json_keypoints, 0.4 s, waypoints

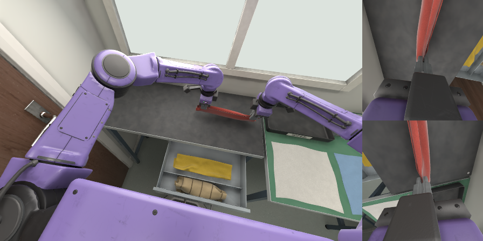R 569 -237 891, 11 0 -99, 99 -2 11, 4. L 580 -3 892, 11 0 -99, -99 2 -11, 3. Base. Head 12 58. Camera 118 14 1479, 52 11 -85, 21 -98 0
{"right": {"points": [555.8, -237.3, 1010.6, 556.4, -236.9, 889.9, 580.7, -237.3, 892.6]}, "left": {"points": [567.6, -3.0, 1011.8, 568.9, -2.3, 891.2, 591.7, -2.7, 893.7]}, "base": [0.0, 0.0, 0.000], "head": [0.211, 1.013]}

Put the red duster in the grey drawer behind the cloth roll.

{"right": {"points": [407.4, -187.3, 1016.7, 415.3, -188.6, 896.2, 441.5, -189.0, 900.9]}, "left": {"points": [408.7, 44.9, 1017.2, 420.7, 45.3, 897.4, 440.4, 45.0, 901.0]}, "base": [-0.1, 0.0, 0.000]}
